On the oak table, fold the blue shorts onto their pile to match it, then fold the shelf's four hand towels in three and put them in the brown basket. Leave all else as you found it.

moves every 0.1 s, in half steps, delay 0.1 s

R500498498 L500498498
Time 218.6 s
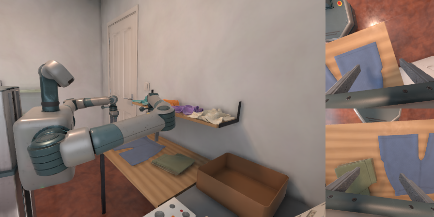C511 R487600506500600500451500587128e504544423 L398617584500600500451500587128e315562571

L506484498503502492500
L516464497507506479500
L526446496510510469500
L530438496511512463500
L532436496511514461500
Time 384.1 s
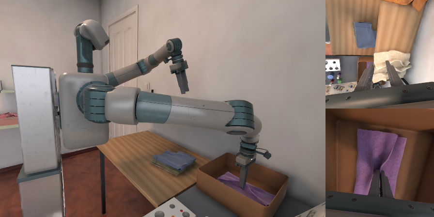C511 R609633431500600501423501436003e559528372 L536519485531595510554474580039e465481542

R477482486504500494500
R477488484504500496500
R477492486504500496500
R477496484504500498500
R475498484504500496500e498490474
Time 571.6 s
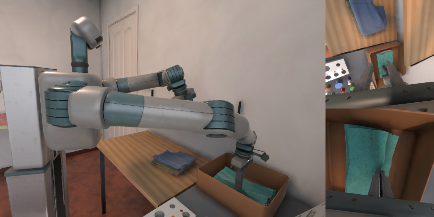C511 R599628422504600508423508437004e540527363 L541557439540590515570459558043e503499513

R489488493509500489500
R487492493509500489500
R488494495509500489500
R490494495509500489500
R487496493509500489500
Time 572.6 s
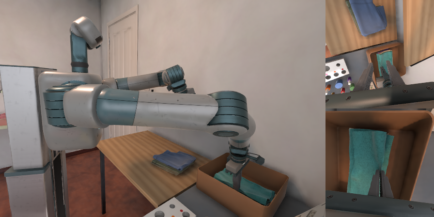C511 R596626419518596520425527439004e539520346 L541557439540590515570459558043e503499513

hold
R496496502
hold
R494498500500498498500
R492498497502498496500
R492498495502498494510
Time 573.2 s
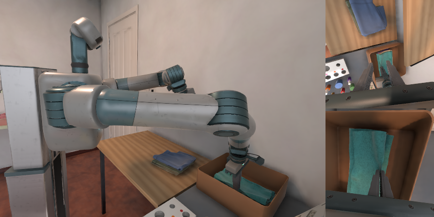C511 R596626419519596521426527439004e539520345 L541557439540590515570459558043e503500513

R492498497504500494504
R494496498504500496505
R496494500502500498500
R498492500500500500521
R496488500
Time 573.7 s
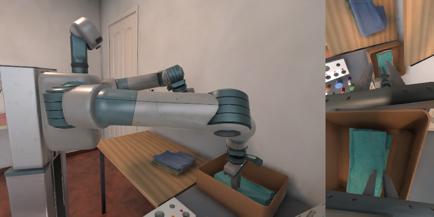C511 R595626418522595523427531439019e538519342 L541557439540590515570459558043e503500513

R494484498500500500510
R494478498
R496474500498500500500
R498466502498500502500
R500460504496500504500
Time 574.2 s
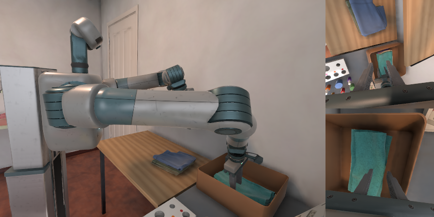C511 R594623418521595522427531439045e538517341 L541557439540590515570459558043e503500513

R502454504
R502448506496500504500
R505442508496500504500
R509436509496500504500
R511430513496500504500e502472526
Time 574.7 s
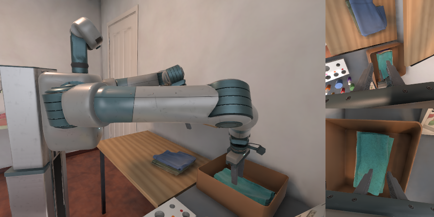C511 R595614419519596520426527438045e538513342 L541557439540590515570459558043e503500513

R511440513
R505460510
R500482504498500500500
hold
R498498500
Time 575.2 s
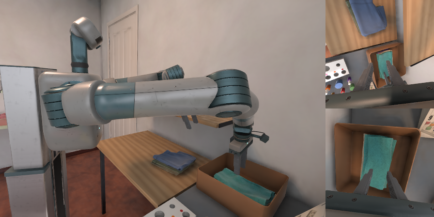C511 R597604421517597519426525438045e538508345 L541557440540590515570459558043e503499513

hold
R496492500500502500500 L494494502
R486464495506512502500 L485474509496492500500e487462509
R475430486510522501500 L471450516492484499500e477440516
R464406481514532501500 L463436519490480499500e474438522
R458398477516536501500 L461436521490478499500
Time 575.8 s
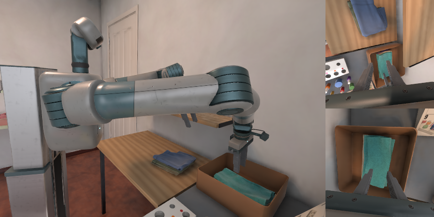C511 R596599420517597520422526443045e537504342 L540553441540591515568460562043e501494514

R456404479516536503500 L472444522492478499500
R456410479514536503500e470444446 L480454524492478499500e477460518
R452416479512538505500e469444454 L486460523494478498500e473448514
R448418478513538507500e467446456 L488464523494480496500e473452512
R444420478513538507500e465450454 L487466521496480496500
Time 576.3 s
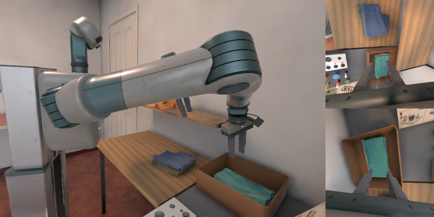C511 R588580415523594525410530469045e530491329 L534542445539591515557464574043e496484518

R444422476513538509500e465454458 L487470521496480496500
R442426478511538509500 L489472519496480498500
R442428480511538509500 L491476521496480498500
R443428482511538507500 L491476521496480498500
R443426482511538507500 L492478523494480498500
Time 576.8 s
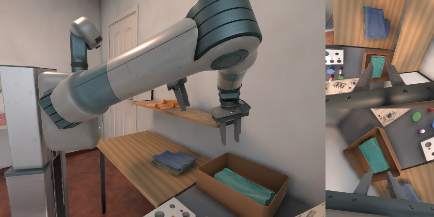C511 R576564410525593527404526498045e522480319 L533536449538591518544465583043e492478520

R443426484509538509500 L492478523494480498500e485484513
R441428486509538509500 L492480525494480498500e481478515
R441428492509538509500 L492482525494480498500e477472514
R439430494509538511500e463454491 L494484525494480498500e477474514
R440430496509538511500e464454495 L494484527494480500500e481482515
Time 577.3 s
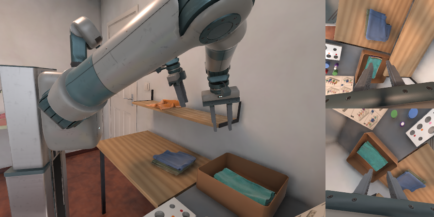C511 R564549407528592526406520527045e513471312 L531532454536591519531468590043e488474523

R438432499509538511500e464454497 L496484526494480500500
R438432503509538509500e464454499 L496486528492480501500
R440436504509536509500 L496490526494480500500
R456454503507526508500 L497494520
L497496510
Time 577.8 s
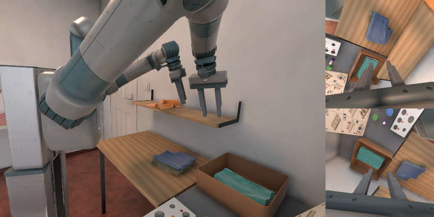C511 R552534407528593525416511554045e504461311 L531529459533592520518473595043e484471527

hold
R498496500
hold
hold
hold
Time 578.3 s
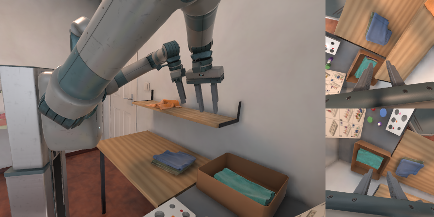C511 R550531407528593525420508559045e503459310 L531529460532592521515473595043e484471527

hold
R496498502
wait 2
B499502501
B497509505
B495520510
L493498509498500498500 B492530515
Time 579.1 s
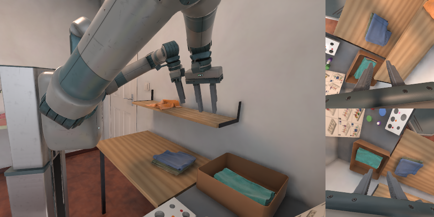C511 R549532410527593526419508558045e503459312 L530529462532592521514473595043e483471529

L493498513 B488539520
B485548525
B483554529
B482558531
B481562533
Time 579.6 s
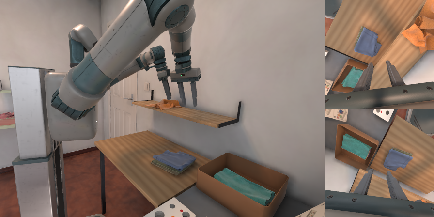C511 R534531446525593528414508550045e498459341 L511529497531592523505474596043e460471556

B480564534
B480563534
B481562533
B482558531
B484553528
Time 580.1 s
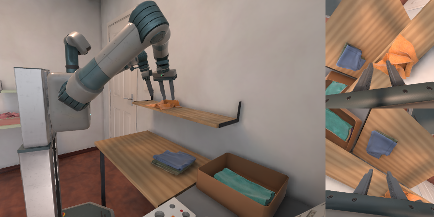C511 R510531492522593530408508539045e488459383 L480529540528592527493474596043e423471591

B486546524
L502498496 B489538520
B491529516
B494519510
B497509504
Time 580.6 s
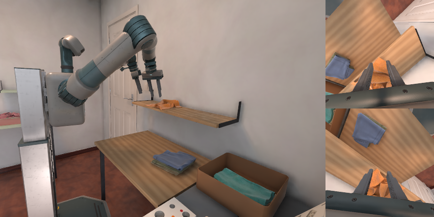C511 R491531520519593532406509532045e477459412 L458529565526592529486474596043e395471613

hold
hold
R500498498500500500500
hold
hold
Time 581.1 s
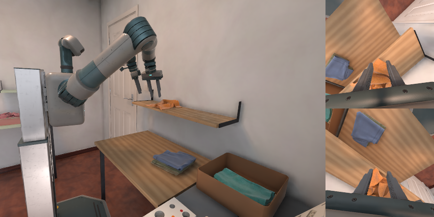C511 R491532520519593532406508532045e476459414 L458529565525592529485474595043e392471615

R469498520500510502500 L522498530492494499500
R449502538500520506500 L552498558484488497500
R436504557501528508500 L576500581480484495500
R435506567501530508500e479452592 L581500588477484494500
R439506571501530508500 L580500580477484494500
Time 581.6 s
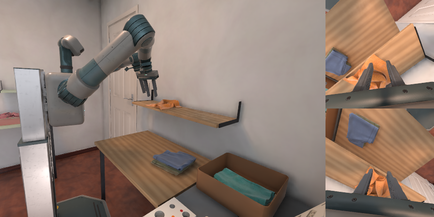C511 R484532527520593530410505542045e475455421 L467529574524594523479482596043e391475619

R443506568501530508500 L582496574477484494500
R449508570501530508500 L585496564479482493500e520532501
R453512574501526508500 L589500560482480495500e529528490
R464518579498518506500 L590510554488478497500e544522475
R474524586498512504500 L590520552492476499500e556524464
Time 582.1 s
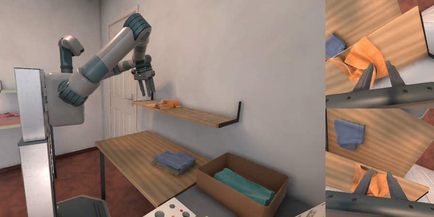C511 R473534542520595525420501561045e469446442 L485529589525596511466498594043e394483621

R489534595 L588538550498474500500e563528455
R504542604498504502500 L586550548500472500500
R518548611e507544622 L585562544500472500500
R524550611498502502500e507550618 L579568540500472500500
R520536579e506540584 L556550528
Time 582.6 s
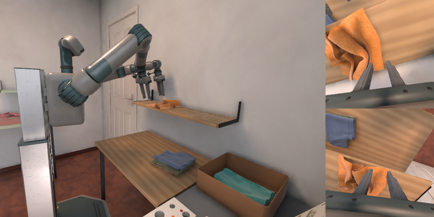C511 R473542564519596522423501564045e468449466 L504539599521597512449501586043e406489612

R511518541502502500500 L529526514502490500500
hold
R498496498
hold
hold
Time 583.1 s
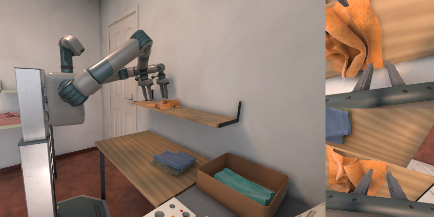C511 R475546571519596522424500565045e469453476 L509544602520597514443500582043e412493607

hold
R500500500
R502500498 L500498496
hold
L500498496
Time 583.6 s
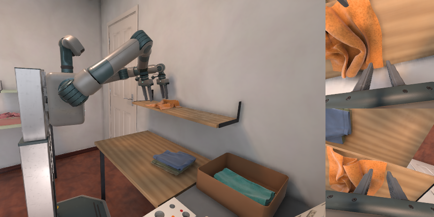C511 R476546571519596522424500565045e469454476 L509544602520597514443500582043e413493607

hold
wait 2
R500500498 L498500498
R502506498 L504508498
R504514498 L510520497
R506520500 L516528497500502500500
